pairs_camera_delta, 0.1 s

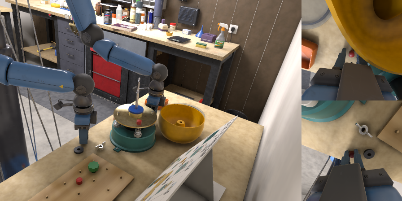R -252 143 857, -12 87 47, 13 48 -87, 17. L 5 80 1046, -13 87 47, -27 42 -86, 36. Camera 572, 12 -88 -47

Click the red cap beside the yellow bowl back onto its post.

R: position x=+0 y=+0 z=+0 grip=-17 | L: position x=+0 y=+0 z=+0 rotation rx=+0.0 ry=+0.0 rz=-0.1 grip=-36
